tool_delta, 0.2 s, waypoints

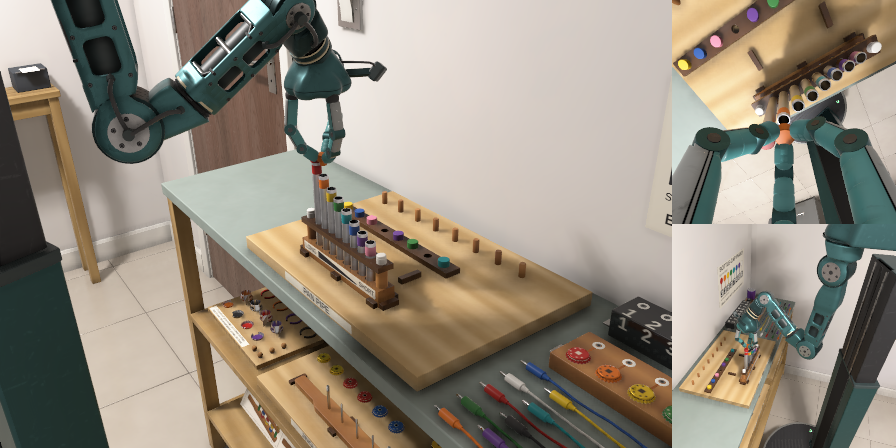R -38 350 982, 1 100 0, -46 0 -89, 11, tips 0 -14 151, 13 8 152, -11 6 151. Base. Camera 573, -2 44 90, 100 5 0

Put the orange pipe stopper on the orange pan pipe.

R499500508500500500525t500532477i460477461m538478462 B500500500
